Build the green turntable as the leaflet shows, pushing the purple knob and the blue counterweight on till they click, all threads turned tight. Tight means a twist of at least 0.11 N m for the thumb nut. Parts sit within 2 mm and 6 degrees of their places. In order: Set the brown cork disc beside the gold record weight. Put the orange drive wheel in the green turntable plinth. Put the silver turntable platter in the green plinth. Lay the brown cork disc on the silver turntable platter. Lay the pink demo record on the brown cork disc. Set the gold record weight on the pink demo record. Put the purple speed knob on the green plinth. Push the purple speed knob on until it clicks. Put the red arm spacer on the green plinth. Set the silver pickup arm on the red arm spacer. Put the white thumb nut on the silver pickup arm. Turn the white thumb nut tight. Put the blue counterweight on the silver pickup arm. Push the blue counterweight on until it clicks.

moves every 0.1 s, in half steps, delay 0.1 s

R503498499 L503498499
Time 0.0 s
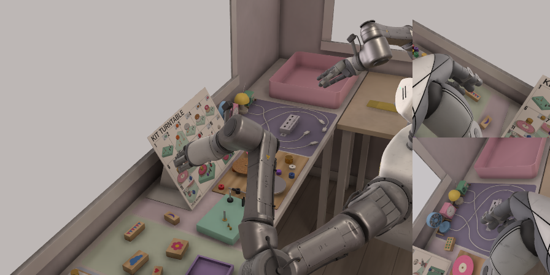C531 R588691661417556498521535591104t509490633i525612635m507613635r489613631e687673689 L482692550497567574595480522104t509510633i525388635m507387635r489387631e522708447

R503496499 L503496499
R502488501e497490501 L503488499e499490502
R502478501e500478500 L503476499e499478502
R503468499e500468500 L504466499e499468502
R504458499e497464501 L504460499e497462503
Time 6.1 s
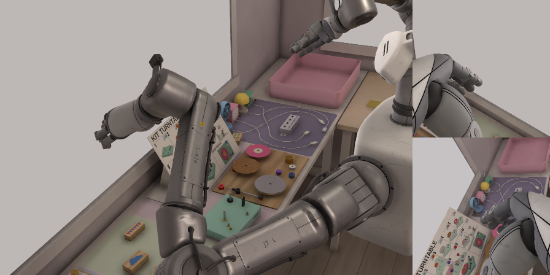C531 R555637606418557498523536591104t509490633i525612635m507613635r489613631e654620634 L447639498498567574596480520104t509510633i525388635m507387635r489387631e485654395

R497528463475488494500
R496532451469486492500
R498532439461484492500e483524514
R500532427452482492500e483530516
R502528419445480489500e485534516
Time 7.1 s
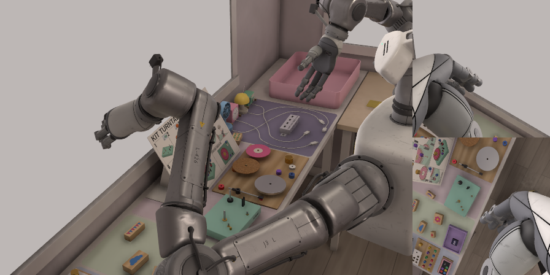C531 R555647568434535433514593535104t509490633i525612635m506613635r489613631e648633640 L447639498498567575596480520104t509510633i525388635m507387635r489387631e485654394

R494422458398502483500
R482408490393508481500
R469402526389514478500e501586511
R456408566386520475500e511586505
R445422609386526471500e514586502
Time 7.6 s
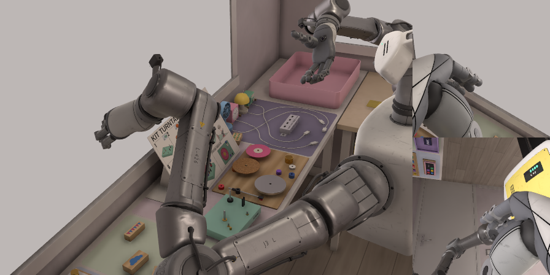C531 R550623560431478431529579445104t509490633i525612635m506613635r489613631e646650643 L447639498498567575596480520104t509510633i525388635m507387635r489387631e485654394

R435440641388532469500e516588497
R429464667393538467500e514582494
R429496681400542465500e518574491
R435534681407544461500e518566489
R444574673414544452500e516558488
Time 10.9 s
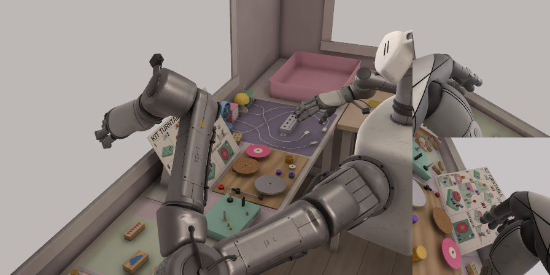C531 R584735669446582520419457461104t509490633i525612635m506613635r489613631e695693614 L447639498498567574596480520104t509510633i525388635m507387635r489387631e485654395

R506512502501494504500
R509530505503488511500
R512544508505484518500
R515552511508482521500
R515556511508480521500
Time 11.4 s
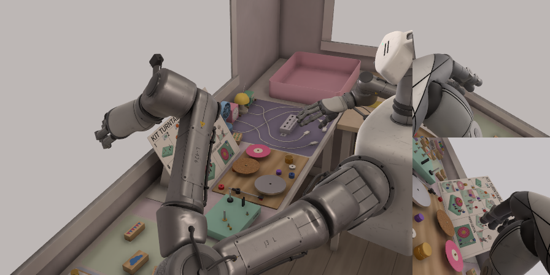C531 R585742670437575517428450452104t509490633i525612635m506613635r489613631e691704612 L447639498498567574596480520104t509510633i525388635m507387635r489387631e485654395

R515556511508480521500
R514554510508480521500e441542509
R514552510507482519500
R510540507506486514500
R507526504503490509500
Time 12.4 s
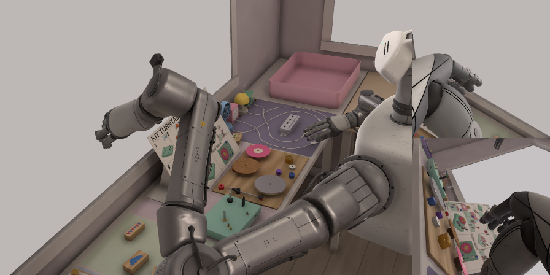C531 R589759673418557507454440434104t509490633i525612635m506613635r489613631e671721613 L447639498498567574596480520104t509510633i525388635m507387635r489387631e485653394

R510452503502518492500
R515430500504526489500e580470472
R516418501504532489500e588456473
R516412501504534489500e583446475
R516412503504534489500e575434481
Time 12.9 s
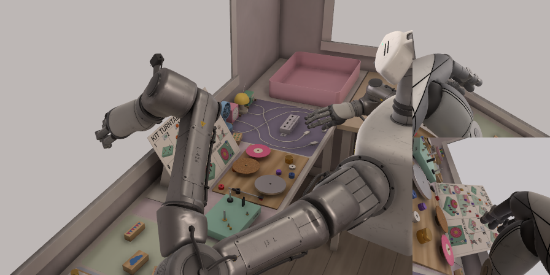C531 R592744675427564525435447445104t509490633i525612635m506613635r489613631e687714607 L448639498498567574596480520104t509510633i525388635m507387635r489387631e485654394

R516414503502534488500e571418488
R516418503501532490500e564402495
R515418505501532490500
R515422505502532488500
R510440501500526492500
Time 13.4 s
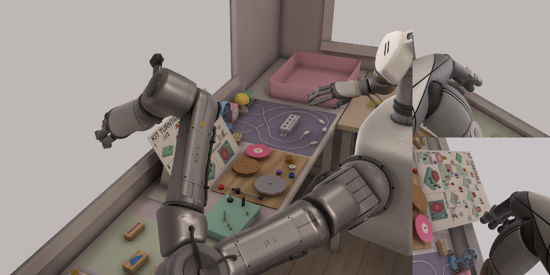C531 R597722678447572545415457469104t509490633i525612635m506613635r489613631e706689605 L447639498498567574596480520104t509510633i525388635m507387635r489387631e485654395

R506458500500518494500
R505468504501514496500
R511468505502514494500
R511468504502512494500
R504470493499506496500
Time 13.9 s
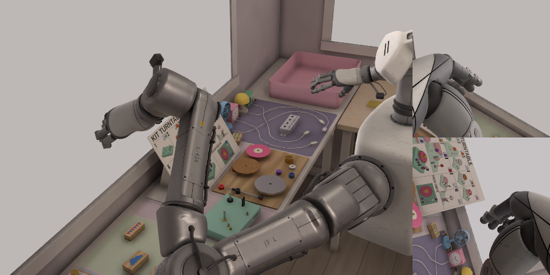C531 R600711679460575553409463484104t509490633i525612635m506613635r489613631e709655608 L447639498498567574596480520104t509510633i525388635m507387635r489387631e485654395

R501474496499508497500e525586479 Le499498502
R499480502499512496500e539674468
R500478506501516498500e524662476
R503478505501516498500
R504478501499512496500
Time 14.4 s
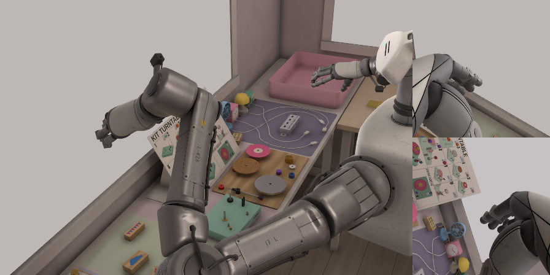C531 R601705679467577555406465493104t509490633i525612635m506613635r489613631e711668604 L448638498498567574596480520104t509510633i525388635m507387635r489387631e485653394

R504464501500516494500
R510444503499524491500
R515434507497532489500
R517434507495534488500
R514436509495534488500
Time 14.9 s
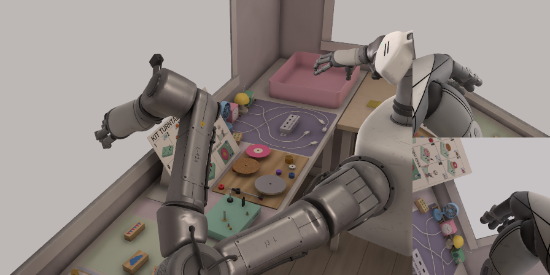C531 R603693681486580559405473514104t509490633i525612635m506613635r489613631e710673605 L447639498498567574596480520104t509510633i525388635m507387635r489387631e485653394

R512438508493534487500
R512440508493534487500
R512440508493532487500
R514442509493532487500
R514446509491532489500
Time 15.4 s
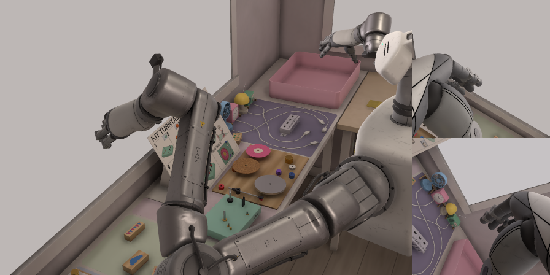C531 R608677684513584553412485545104t509490633i525612635m506613635r489613631e704662613 L447639498498567574596480520104t509510633i525388635m507387635r489387631e485653394

R514448510491534489500
R514450510491534489500
R512452508491532489500
R514452509491532489500
R515452511490534491500
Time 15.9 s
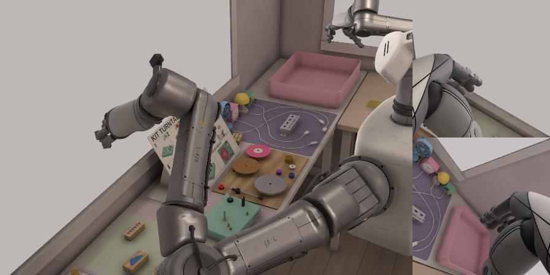C531 R613664686536585538429499571104t509490633i525612635m506613635r489613631e694646620 L447639498498567574596480520104t509510633i525388635m507387635r489387631e485653394

R515454511488534492500
R515456511488532492500
R515458511490532493500
R514462509492528493500
R510470507494522494500
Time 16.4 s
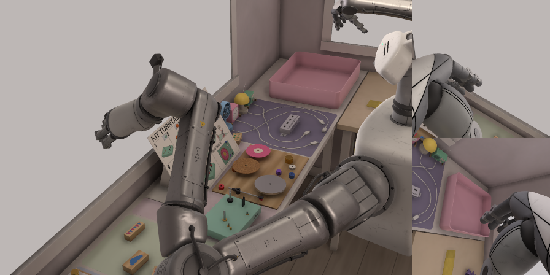C531 R617652689550585514455511589104t509490633i525612635m506613635r489613631e683630623 L447639498498567574596480520104t509510633i525388635m507387635r489387631e485653394

R509480505495514496500
hold
R503496497
R503498497501500498500
R501498498
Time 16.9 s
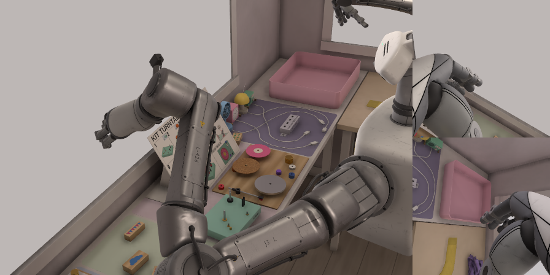C531 R619649689553585507463515592104t509490633i525612635m506613635r489613631e678624623 L447639498498567574596480520104t509510633i525388635m507387635r489387631e485653394

hold
R501498498
R496504492501498503500 L500510500500504500500
R484516483501492504500 L496528505497514501500
R469530472498486506500 L490548512495524503500
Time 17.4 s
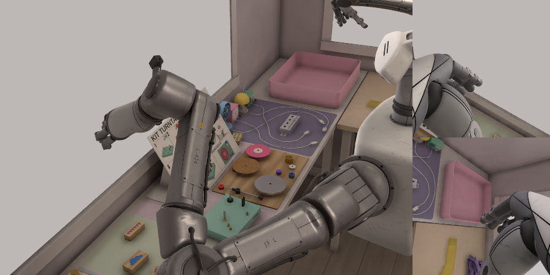C531 R617650689552585508462515591104t509490633i525612635m506613635r489613631e678624623 L447640499500567574596480518104t509510633i525388635m507387635r489387631e485654394

R455540463498482508500 L485562516494530505500
R450548459499480510500 L484570518494532505500
R448552457499478510500 L486572519494534506500
R450554457496478511500 L485572521494534506500
R452554458496478511500 L485572521494534506500
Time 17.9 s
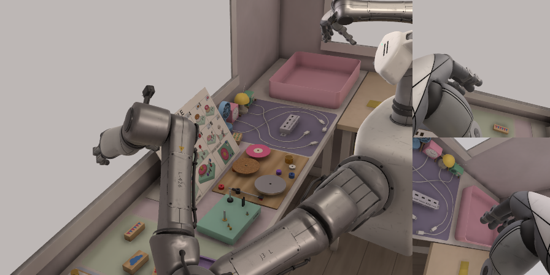C531 R604663679544588516445512582104t509490633i525612635m506613635r489613631e680627623 L444659504519572567598485489104t509510633i525388635m507387635r489387631e484667395

R454556460496480511500 L487572521496534507500
R454560460497480510500 L487572521496534507500
R454562460497480510500 L485572521496534507500e495552524
R455562463495482509500 L486572519497534510500
R458564466495482509500 L487572521497534510500
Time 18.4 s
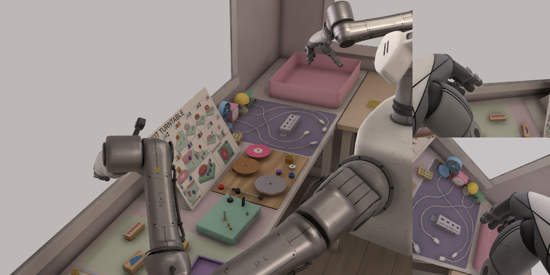C531 R590679669533592521429509570104t509490633i525612635m506613635r489613631e680627624 L440679510534576555590489458104t509510633i525388635m507387635r489387631e483680400

R460564467497482510500 L487570521497532510500
R461566465496482511500 L487570521499534510500
R460568467495484509500e472492510 L489570522500534508500
R460570467495484509500e461486511 L489570522500534508500
R461572469495484509500e453478509 L487570521501534511500
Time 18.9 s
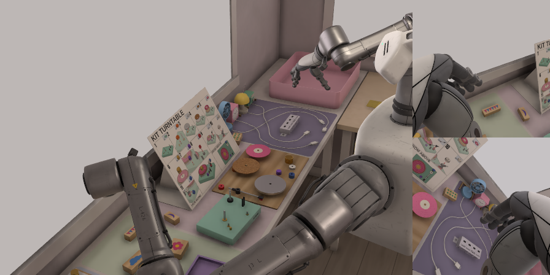C531 R578697660523595522419506558104t509490633i525612635m506613635r489613631e675625625 L437699515544580540573495431104t509510633i525388635m507387635r489387631e481690408

R461568471495484509500e445472508 L488570519501534511500
R463570472496484507500e434476511 L488570519501534509500
R465570472496484507500e426474510 L490568520503534509500
R465572470496484507500e423486512 L489570522503534509500
R465570470496486507500e428500515 L489568522503534509500
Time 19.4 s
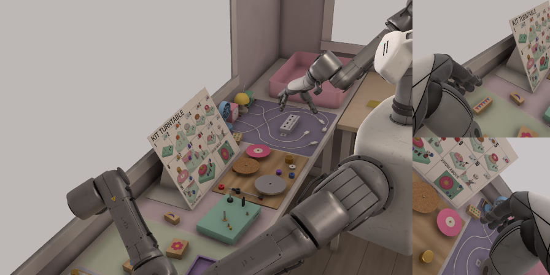C531 R567717652514597522411503545104t509490633i525612635m506613635r489613631e659618628 L433719521548583527546502411104t509510633i525388635m507387635r489387631e478698421

R467568473494486506500e431516519 L490568520505534510500
R472560477494486506500e444524518 L490558518505528510500
R479546481496490505500e452520512 L493548515502522507500
R489528488499494504500e463510505 L498528508501516504500
R495510494e479504502 L499510502
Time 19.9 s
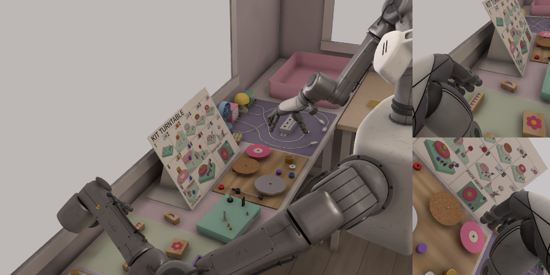C531 R559733646508598519406501535104t509490633i525612635m506613635r489613631e643621632 L430736526548586517521507403104t509510633i525388635m507387635r489387631e476703436

Re491502501
R503498499
hold
hold
hold
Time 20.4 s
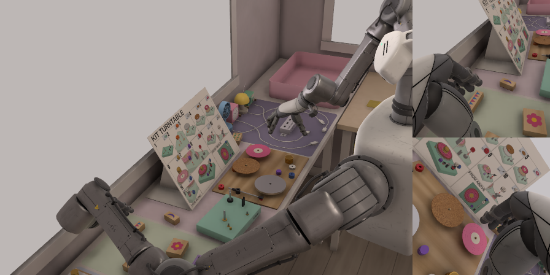C531 R558734646507598519406500534104t509490633i525612635m506613635r489613631e641621632 L430736526548586516520508402104t509510633i525388635m507387635r489387631e476703437

R502498501 L503498497
L503496497
hold
hold
hold
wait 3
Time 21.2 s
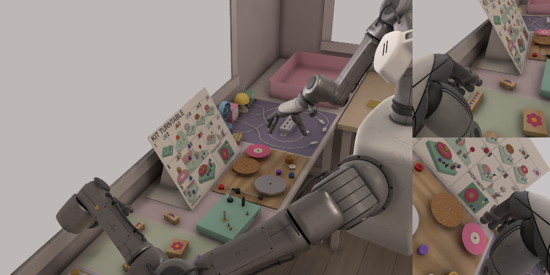C531 R558734646507598519406500534104t509490633i525612635m506613635r489613631e641621632 L430736525548586516520507402104t509510633i525388635m507387635r489387631e476703437

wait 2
R502498501
R506494506
R514486517502504501500
R524476530504508501500
R534468540506508500500e538492493
R542462547508510500500e549496492
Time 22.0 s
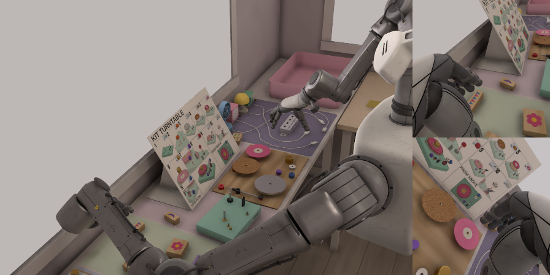C531 R562730651508597521407499538104t509490633i525612635m506613635r489613631e645620631 L430736525548586516520507402104t509510633i525388635m507387635r489387631e476703437

R552460550506514500500e560498489
R562462551504516499500e569502488
R569468547503514499500e576510486
R574476540500514500500e580522485
R574488525494514500500
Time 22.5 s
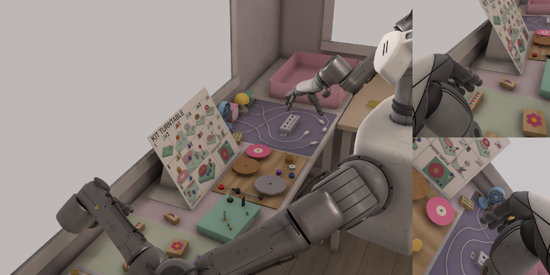C531 R578721665510597523413498549104t509490633i525612635m506613635r489613631e664621628 L430736525548586516520508402104t509510633i525388635m507387635r489387631e476703437

R567502508489510501500
R554516494484504503500
R537528482482500505500e559578491
R514532475484496505500e540584498
R494530473486494504500e522582505
